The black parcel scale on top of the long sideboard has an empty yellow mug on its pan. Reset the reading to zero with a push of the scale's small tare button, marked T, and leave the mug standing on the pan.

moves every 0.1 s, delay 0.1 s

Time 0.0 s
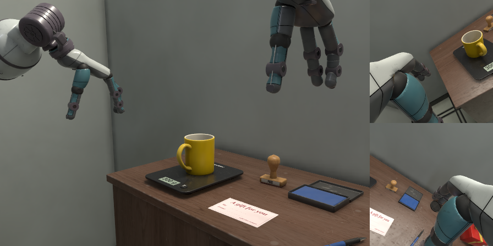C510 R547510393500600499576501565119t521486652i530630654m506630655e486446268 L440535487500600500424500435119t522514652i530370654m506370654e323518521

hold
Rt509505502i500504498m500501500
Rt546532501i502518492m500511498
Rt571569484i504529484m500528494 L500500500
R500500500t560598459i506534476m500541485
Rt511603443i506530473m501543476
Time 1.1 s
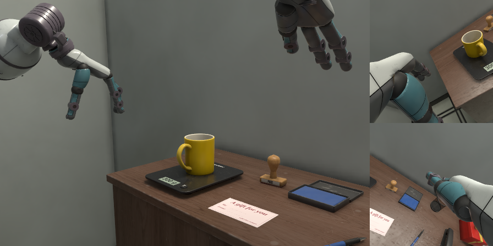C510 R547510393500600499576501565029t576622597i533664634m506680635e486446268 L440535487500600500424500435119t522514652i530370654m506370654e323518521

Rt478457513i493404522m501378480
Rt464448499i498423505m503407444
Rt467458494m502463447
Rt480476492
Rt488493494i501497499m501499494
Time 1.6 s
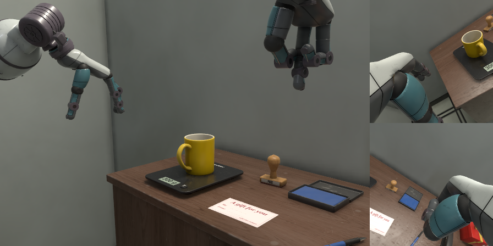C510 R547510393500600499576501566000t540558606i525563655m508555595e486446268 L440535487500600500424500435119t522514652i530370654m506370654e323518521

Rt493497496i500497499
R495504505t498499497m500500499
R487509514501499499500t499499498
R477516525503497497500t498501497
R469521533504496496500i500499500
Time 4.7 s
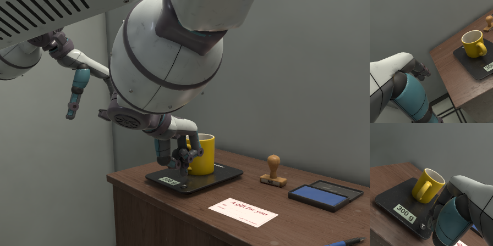C510 R499566447516597520561474575000t530555600i526560654m508555593e511468319 L440535487500600500424500435119t522514652i530370654m506370654e323518521

R500506500
R500506500
R500506500
R500506500
R500506500
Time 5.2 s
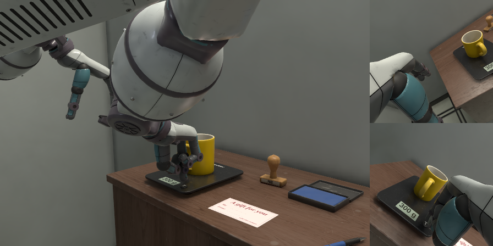C510 R499570447516597520561474575000t530555600i526560654m508555593e512470320 L440535487500600500424500435119t522514652i530370654m506370654e323518521

R500506500
R500506500
R500506500
R499506500
R500506500
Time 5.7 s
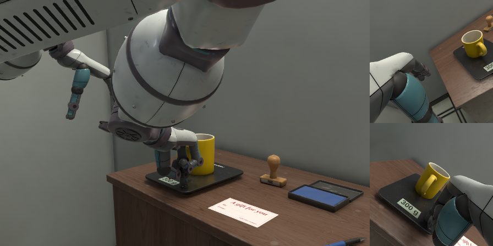C510 R499572447516597520561474575000t530555600i526559654m508555593e513472321 L440535487500600500424500435119t522514652i530370654m506370654e323518521

R500500500i500499500
hold
Ri500499500
hold
hold
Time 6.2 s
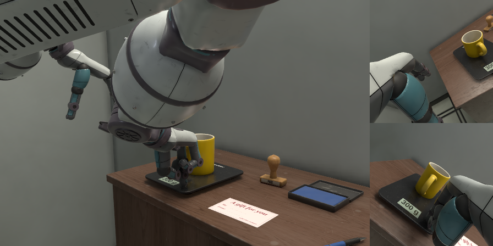C510 R499572447516597520561474575000t530555600i526560654m508555593e513472321 L440535487500600500424500435119t522514652i530370654m506370654e323518521

hold
Ri500498499
R500495500
R500484499
R502470497500499500500i500499500
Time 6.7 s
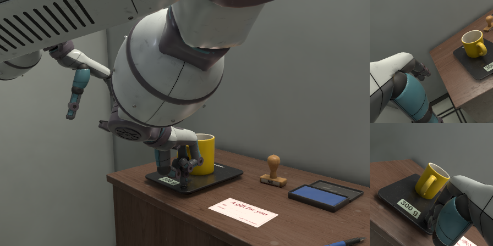C510 R499570447516597520561474575000t530555600i526559653m508555593e512470320 L440535487500600500424500435119t522514652i530370654m506370654e323518521

R504457494i500499500
R509450490i500498499
R513449485i500501500
R517455481i500501500
R518463479
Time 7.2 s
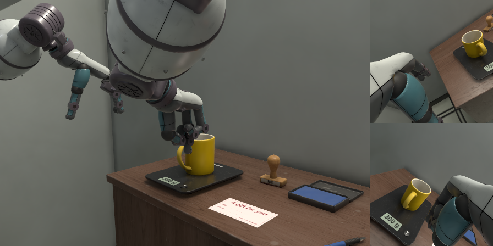C510 R504546441516597521560474576000t530555600i526559653m508555593e506458305 L440535487500600500424500435119t522514652i530370654m506370654e323518521

R518472480
R515480484
R511488489
R506495495
hold
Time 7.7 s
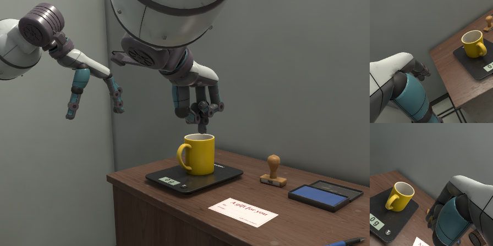C510 R510537433516597520560474576000t530555600i526559653m508555593e502455293 L440535487500600500424500435119t522514652i530370654m506370654e323518521

R500500500
hold
hold
hold
hold
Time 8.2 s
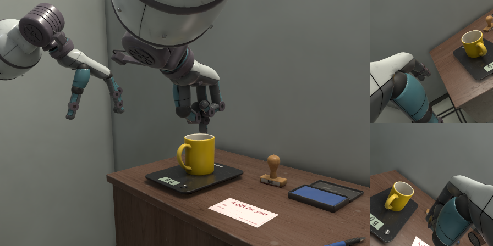C510 R510537433516597520560474576000t530555600i526559653m508555593e502455293 L440535487500600500424500435119t522514652i530370654m506370654e323518521

hold
hold
hold
hold
hold
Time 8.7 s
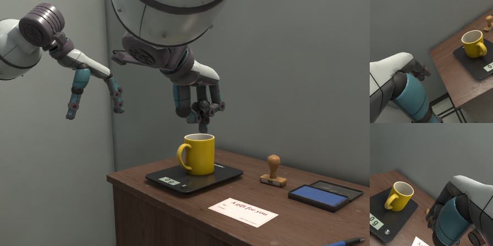C510 R510537433516597520560474576000t530555600i526559653m508555593e502455293 L440535487500600500424500435119t522514652i530370654m506370654e323518521

done
